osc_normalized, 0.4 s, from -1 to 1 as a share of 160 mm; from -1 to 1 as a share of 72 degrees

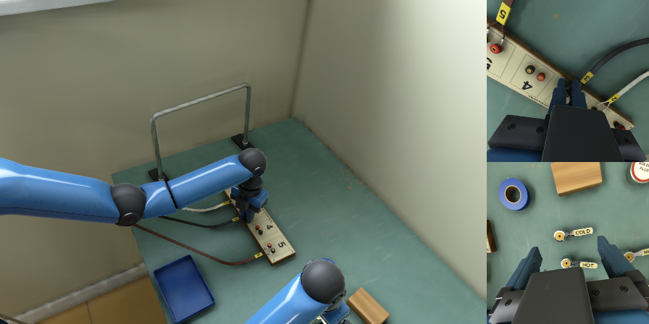R 597 -288 93, 29 -4 -96, -10 -100 1, 94. L 662 56 37, 0 0 -100, -28 96 0, 11. Camera 210 -399 888, 49 52 -70, 76 -64 5

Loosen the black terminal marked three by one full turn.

[0.000, 0.001, 0.000, 0.000, 0.000, 0.000, -1.00, 0.033, -0.038, 0.001, 0.001, -0.001, 0.502, 1.00]
